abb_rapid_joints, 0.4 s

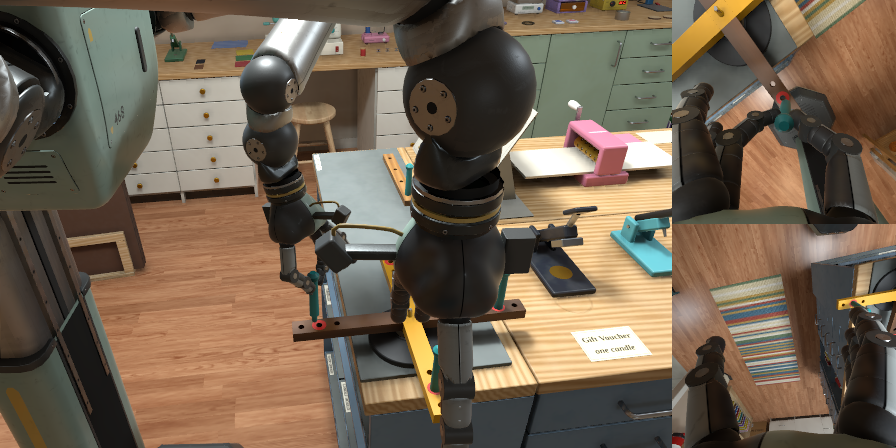R joints 146 53 -143 109 -76 26 44, 483 -381 1204, 0 -1 -100, 0 100 -1, 126, tips 0 -75 145, 23 74 147, 0 74 147, -23 74 147. L joints 100 5 -112 126 -67 -19 -96, 366 -32 1019, 22 -13 -97, -55 -83 -2, 6, tips 0 14 143, 23 -78 145, 0 -10 146, -23 -77 145. Torso joints 869. Base. Camera 401 -687 1544, 0 84 -54, 100 -1 -2
T_ROB_R: MoveAbsJ [145.6,52.7,-143.2,109.0,-76.0,26.2,44.4], vmax, fine, tool0;
T_ROB_R: g_MoveTo 126.1;
T_ROB_R: Set_thumb [0.0,-75.3,145.1];
T_ROB_R: Set_index [23.0,73.7,146.7];
T_ROB_R: Set_middle [0.0,73.7,146.7];
T_ROB_R: Set_ring [-23.0,73.6,146.7];
T_ROB_L: MoveAbsJ [99.9,5.1,-111.5,125.8,-67.1,-18.6,-95.7], vmax, fine, tool0;
T_ROB_L: g_MoveTo 6.4;
T_ROB_L: Set_thumb [0.0,13.8,143.4];
T_ROB_L: Set_index [23.0,-78.1,144.9];
T_ROB_L: Set_middle [0.0,-10.4,145.6];
T_ROB_L: Set_ring [-23.0,-77.5,144.7];
Set_torso [869.0];
Set_base [0.0,0.0,0.0];

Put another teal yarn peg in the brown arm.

T_ROB_R: Set_index [23.0,73.6,146.8];
T_ROB_L: MoveAbsJ [99.8,5.4,-111.7,125.9,-66.9,-18.8,-95.9], vmax, fine, tool0;
T_ROB_L: g_MoveTo 0.0;
T_ROB_L: Set_thumb [0.0,-15.5,126.9];
T_ROB_L: Set_index [23.0,-78.2,144.8];
T_ROB_L: Set_middle [0.0,32.6,112.6];
T_ROB_L: Set_ring [-23.0,-77.6,144.6];
Set_base [0.1,-0.1,0.0];
